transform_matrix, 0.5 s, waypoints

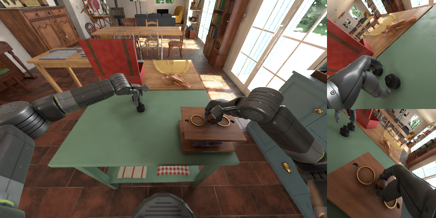R 438 -216 147, 5 1 -100, 98 18 5, 20, tips 15 29 124, 24 63 125, 7 64 125, -10 42 56, -22 42 51. L 636 150 96, 10 -1 -99, -99 13 -11, 77, tips 14 -1 124, 21 -93 126, 4 -92 125, -12 -93 121, -28 -93 108. Base. Head 0 40. Camera 123 -1 530, 70 0 -71, 0 -100 0
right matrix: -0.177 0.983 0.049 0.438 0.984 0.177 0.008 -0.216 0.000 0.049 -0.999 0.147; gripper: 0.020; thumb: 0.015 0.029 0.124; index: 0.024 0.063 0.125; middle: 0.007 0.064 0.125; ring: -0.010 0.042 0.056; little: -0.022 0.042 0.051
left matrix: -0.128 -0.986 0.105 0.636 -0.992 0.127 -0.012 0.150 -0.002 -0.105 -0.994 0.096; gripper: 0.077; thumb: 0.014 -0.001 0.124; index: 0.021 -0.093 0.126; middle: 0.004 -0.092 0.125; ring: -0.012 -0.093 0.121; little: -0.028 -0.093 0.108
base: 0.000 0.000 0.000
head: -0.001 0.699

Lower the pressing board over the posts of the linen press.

right matrix: -0.186 0.981 0.057 0.439 0.982 0.186 -0.008 -0.215 -0.018 0.054 -0.998 0.140; gripper: 0.004; thumb: 0.017 0.048 0.117; index: 0.022 0.053 0.122; middle: 0.006 0.054 0.121; little: -0.021 0.041 0.052
left matrix: -0.128 -0.986 0.106 0.636 -0.992 0.127 -0.012 0.150 -0.002 -0.106 -0.994 0.096; thumb: 0.015 -0.001 0.124; middle: 0.004 -0.093 0.125; little: -0.027 -0.094 0.108
